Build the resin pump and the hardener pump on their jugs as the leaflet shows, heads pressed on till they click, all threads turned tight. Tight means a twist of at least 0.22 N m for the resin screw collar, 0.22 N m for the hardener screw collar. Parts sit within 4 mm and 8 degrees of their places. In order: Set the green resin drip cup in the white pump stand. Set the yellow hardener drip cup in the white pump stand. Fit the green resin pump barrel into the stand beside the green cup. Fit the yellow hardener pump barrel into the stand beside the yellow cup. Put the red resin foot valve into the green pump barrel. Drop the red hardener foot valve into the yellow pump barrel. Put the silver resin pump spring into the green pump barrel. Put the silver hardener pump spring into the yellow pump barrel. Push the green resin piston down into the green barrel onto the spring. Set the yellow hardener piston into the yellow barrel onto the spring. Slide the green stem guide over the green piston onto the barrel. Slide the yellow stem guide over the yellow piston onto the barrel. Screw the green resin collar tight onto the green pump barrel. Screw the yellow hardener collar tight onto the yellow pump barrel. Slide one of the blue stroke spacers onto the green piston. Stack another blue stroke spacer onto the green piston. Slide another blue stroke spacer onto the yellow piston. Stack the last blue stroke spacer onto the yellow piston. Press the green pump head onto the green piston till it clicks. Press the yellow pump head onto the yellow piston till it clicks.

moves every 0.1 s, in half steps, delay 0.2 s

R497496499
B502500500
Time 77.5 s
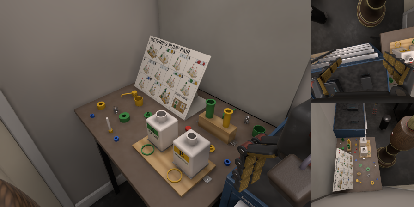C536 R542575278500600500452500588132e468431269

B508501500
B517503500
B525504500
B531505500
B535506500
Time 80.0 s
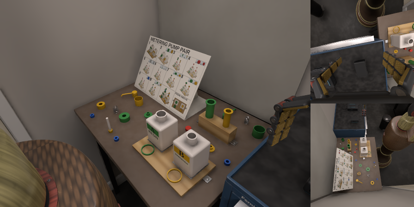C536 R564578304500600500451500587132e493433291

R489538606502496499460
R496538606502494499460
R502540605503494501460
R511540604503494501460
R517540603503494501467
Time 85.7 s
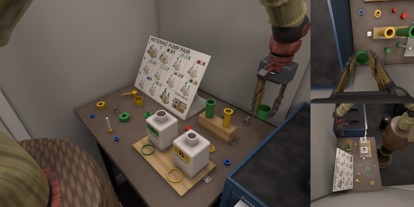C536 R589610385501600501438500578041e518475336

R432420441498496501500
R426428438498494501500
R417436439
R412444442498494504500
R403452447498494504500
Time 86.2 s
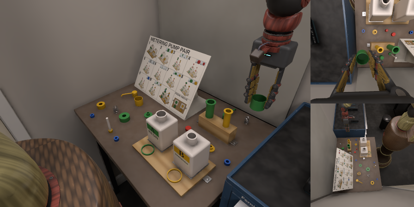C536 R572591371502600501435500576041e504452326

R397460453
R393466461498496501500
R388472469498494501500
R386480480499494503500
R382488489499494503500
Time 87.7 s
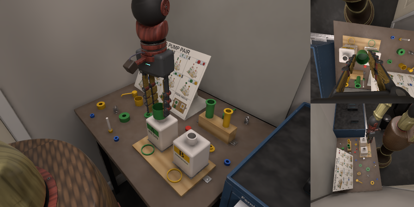C536 R496597371501600499426501567041e467436327

R460604523
R470608516
R480608510
R487600506
R492578503
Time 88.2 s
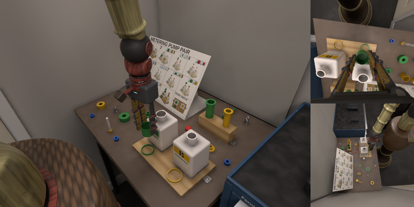C536 R487623377500600499426501567041e471455346

R496554500
R499526498
hold
hold
hold
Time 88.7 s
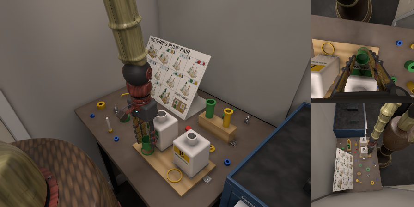C536 R486636378500600500426500567041e473465353

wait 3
R499498498
hold
hold
R499496498
hold
hold
R497502499
R496508500
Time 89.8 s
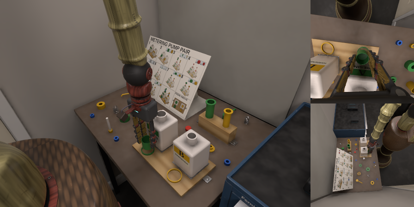C536 R486636378500600500426500567041e473465353

R494512499
R496512500
R496512498
R498514497
R500514496
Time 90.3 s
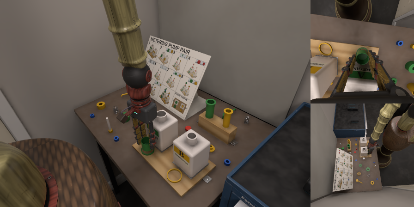C536 R485639379500600500426500567041e473468355

R501512497
R499506498
hold
R498498497
hold
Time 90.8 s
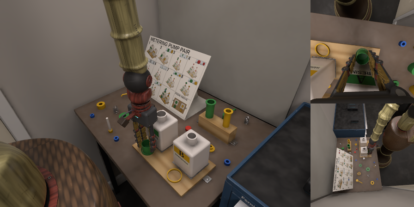C536 R485642379500600500426500567041e474471356

hold
hold
R501496497500500500512
hold
hold
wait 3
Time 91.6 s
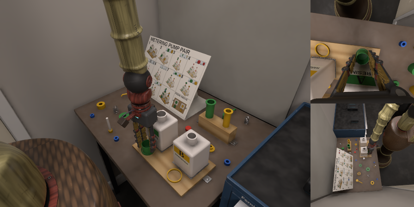C536 R485642379500600500426500567043e474471356

hold
hold
R499480498
R497460499500500500508
R493436504
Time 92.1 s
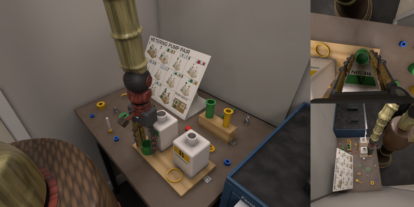C536 R485641379500600500426500567053e474470356

R488424510
R471418530
R454426548500502500500
R442444569500504500500
R438466582500506500500
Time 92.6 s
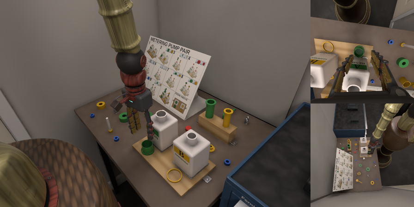C536 R480624384501600500426500568061e465456350

R443484593501506502500
R449494596499508503500
R459504599501508502500
R468510603501508502500
R478516604503506501500
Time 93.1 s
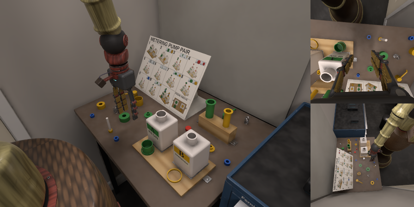C536 R466620408501600499430501572061e455459358

R489518606501506502500
R499520604503506501500
R510518607503508501500
R520516603503508501500
R526516602503506501500
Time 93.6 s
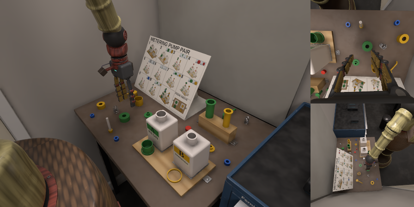C536 R464626435500600499435501576061e453472371

R532520593503504501500
R533522583502504499500
R527524558502504499500
R516524533
R506514510
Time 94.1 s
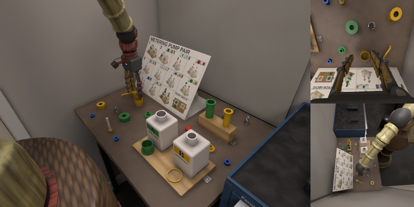C536 R472632457500600499438501579061e457490381

hold
hold
R500496496
hold
hold
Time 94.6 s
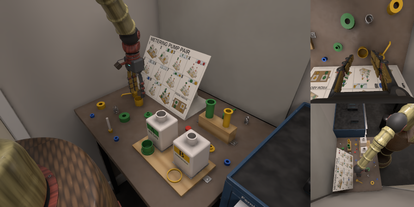C536 R473634459500600500438500579061e457493382

R496512498
R493528497
R492538495
R496534498502500499477
R498528497
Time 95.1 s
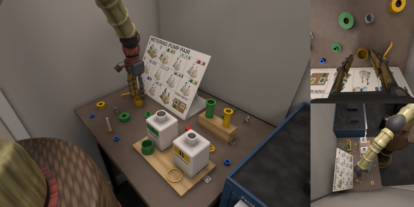C536 R472639459500600499438501579061e457497383

R500524496
R500514496
hold
hold
hold
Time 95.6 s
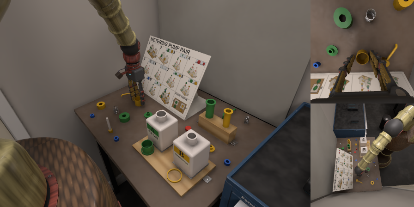C536 R472645459501600500438500579045e457501384

hold
hold
R499494498500500500496
hold
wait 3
R500496496
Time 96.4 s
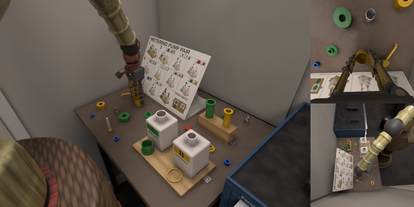C536 R472645459501600500438500579041e457501384

hold
R498496494
R500494496
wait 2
R498474494
R495452484
R484438456
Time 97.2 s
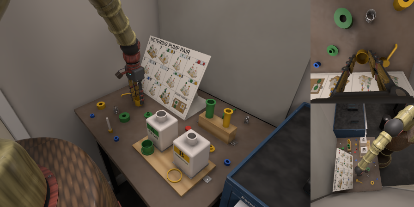C536 R472645459501600500438500579041e457500384

R472446421500498500500
R466460394500496500500
R468470385498496501500
R475482381497496502500
R482488381498496501500
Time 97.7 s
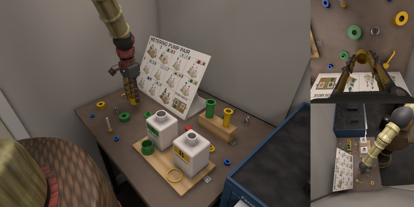C536 R466633443501600501437499578041e454479375

R490488379497494499500
R496486377497494499500
R506484378498494501500
R516486379498496501500
R525486382498496501500
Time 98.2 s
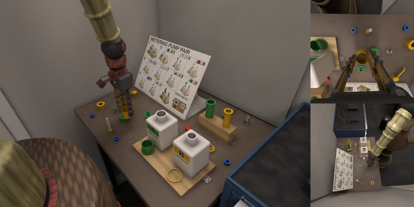C536 R463630413500600501434500575041e454466363

R535486386497494499500
R543486388
R552486392499494498500
R561486398
R569486402499494498500
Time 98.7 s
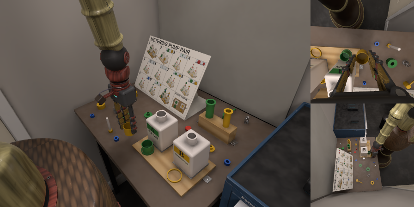C536 R471627385500600501431499572041e462458351

R577488409
R582490413497496499500
R588498419497496499500
R591506426499496498500
R588524433499496498500
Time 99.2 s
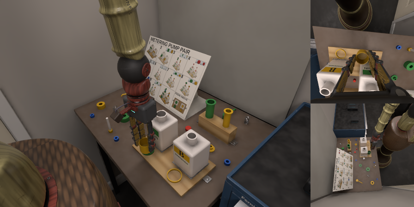C536 R490625362500600501428499569041e478454338

R579536446
R556542465
R530538484e542540511
R508524495
hold
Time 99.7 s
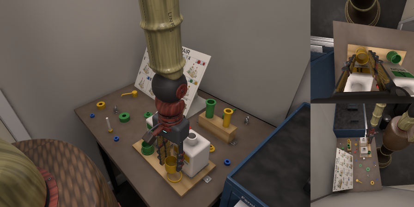C536 R508633348500600500426500568041e493462334

hold
R501496497
hold
hold
hold
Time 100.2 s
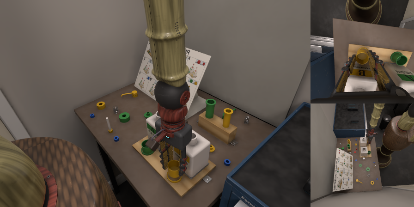C536 R509635348501600500426500567041e494463335

R500498500
R500498500
hold
hold
hold
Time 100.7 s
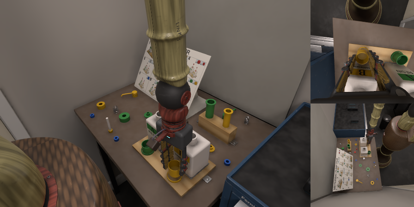C536 R509636349500600500426500567041e494463335

R497510499
R495520503
R495524503
R498518501
R498514497
R498512494
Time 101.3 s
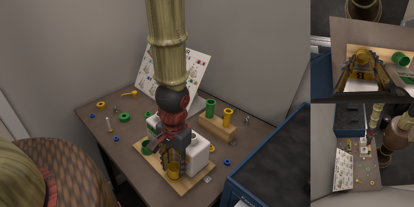C536 R509640350500600500426500567041e496467337

R501506497
hold
hold
hold
hold
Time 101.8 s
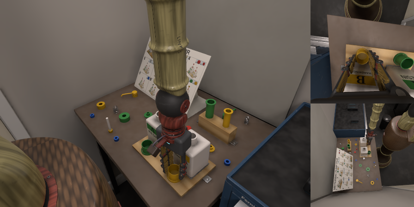C536 R508642349500600500426500567041e496469338

hold
hold
R498496497
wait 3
R501498497500500500511
hold
hold
R498496497
hold
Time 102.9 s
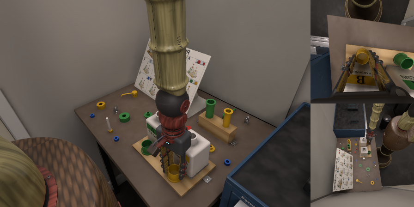C536 R508642349500600500426500567042e496469338

hold
hold
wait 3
R499478498
R499458498500500500506
R500434500
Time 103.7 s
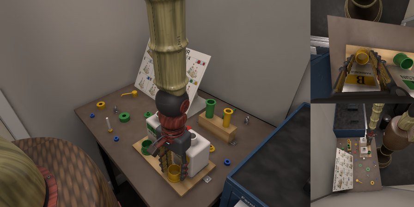C536 R508642349500600500426500567053e496468337

R497420499
R500402507
R503394517
R508392531
R513398544501502502500
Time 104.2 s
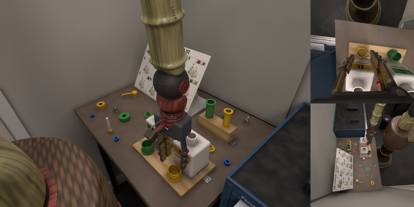C536 R508623350501600500426500567059e487451330

R519410561501506502500
R526428576498508501500
R536450591498506501500
R544472595500506500500
R551492596501508502500
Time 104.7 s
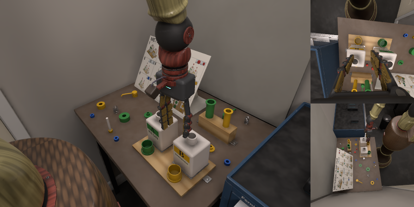C536 R513602365501600500429501570059e479440328

R558506591501508502500
R562516587502508499500
R566520582502508499500
R571520578502508499500
R576520572502508499500
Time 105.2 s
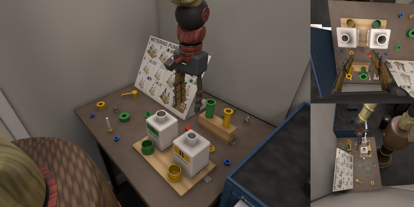C536 R527602389500600499433501575059e487451340

R578520567503506498500
R574518557503506498500
R559514541
R539506525502502499500
R518500510
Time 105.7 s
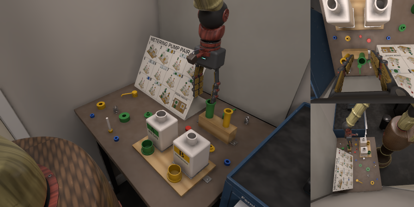C536 R547608407500600500438500579059e497465349

R506496501
hold
hold
hold
R501516497
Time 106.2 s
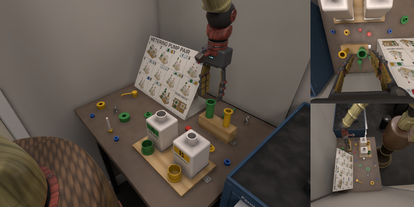C536 R550609409500600500438500579059e498467350

R500532496
R497540495
R499530498
R498516497
hold
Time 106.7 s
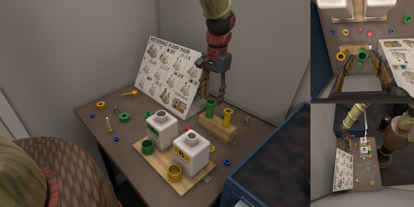C536 R550615409500600500438500579059e500472352

hold
R501494497500500500477
hold
hold
hold
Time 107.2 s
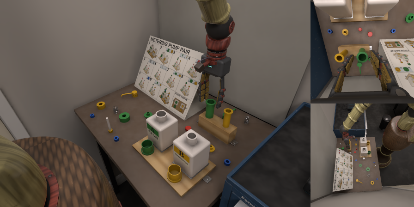C536 R550617408500600500438500579059e500473352

hold
hold
R498496497
hold
R498496497502500499496
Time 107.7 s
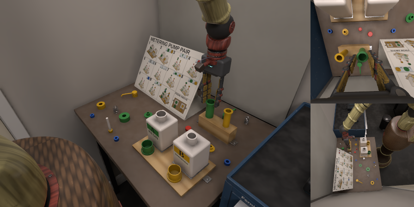C536 R550617408500600500438500579039e500473352

hold
hold
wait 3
R499478498
R499458498
R499442498
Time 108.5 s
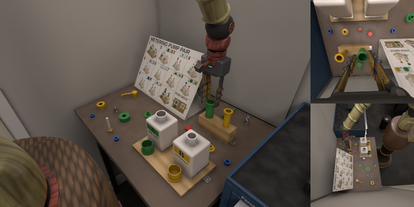C536 R550617408500600500438500579039e500472352

R497440495
R498440497
R495438496
R470440486
R443438477
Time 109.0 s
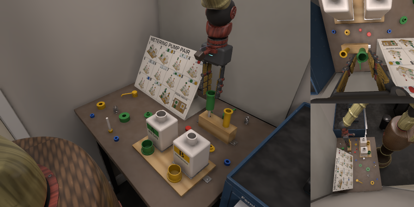C536 R550604408501600501438500579039e497463348

R418442467
R406444463
R400452461
R403454462
R404454461
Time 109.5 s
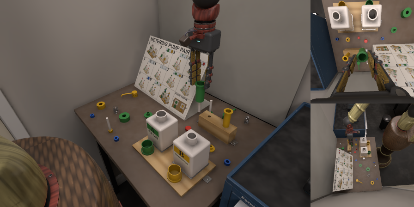C536 R533590402501600501438500579039e483446340

R404454461
R403454462
R404464464
R427504470
R457544480
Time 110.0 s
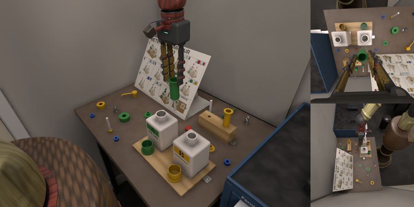C536 R509579394501600501438500579039e467433329

R483560492
R497546499
R499522498
hold
hold
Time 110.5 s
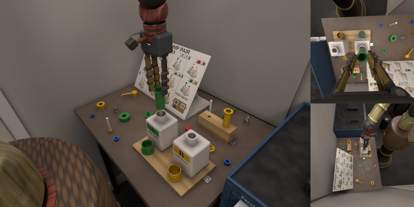C536 R501589391500600500438500579039e468437333

hold
R501498497
hold
hold
R502498499
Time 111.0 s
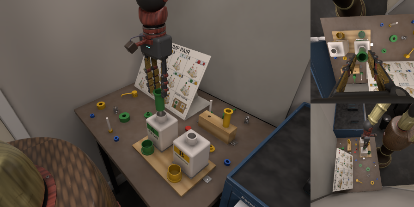C536 R500589391500600500438500579039e468437333

R501498497
hold
hold
R500510496
R500522496
R500526496
